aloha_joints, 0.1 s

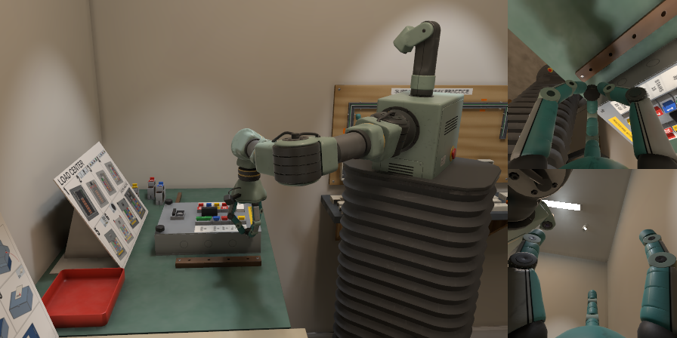R joints -19 20 -10 136 -151 -77 -24, 205 -202 345, -1 15 99, 90 -43 7, 142, tips 0 -82 147, 71 41 147, -71 41 147. L joints 102 87 -110 126 -125 100 40, 325 428 100, 0 0 -100, 85 52 0, 20, tips 0 17 146, 16 -9 146, -16 -10 146. Torso joints 386. Base. Camera -333 1317 604, 56 -78 -29, -81 -59 1
[1.783, 1.513, -1.912, 2.203, -2.182, 1.752, 0.698, 0.14, 0.000, 0.017, 0.146, 0.016, -0.009, 0.146, -0.016, -0.010, 0.146, -0.332, 0.352, -0.182, 2.375, -2.636, -1.344, -0.417, 1.00, 0.000, -0.082, 0.147, 0.071, 0.041, 0.147, -0.071, 0.041, 0.147, 0.386, 0.000, 0.000, 0.000]

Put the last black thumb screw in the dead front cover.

[1.864, 1.465, -1.939, 2.226, -2.159, 1.796, 1.380, 0.04, 0.000, 0.003, 0.139, -0.004, 0.002, 0.134, 0.004, 0.001, 0.134, -0.331, 0.355, -0.184, 2.375, -2.633, -1.345, -0.421, 1.00, 0.000, -0.082, 0.147, 0.071, 0.041, 0.147, -0.071, 0.041, 0.147, 0.386, 0.000, 0.000, 0.000]
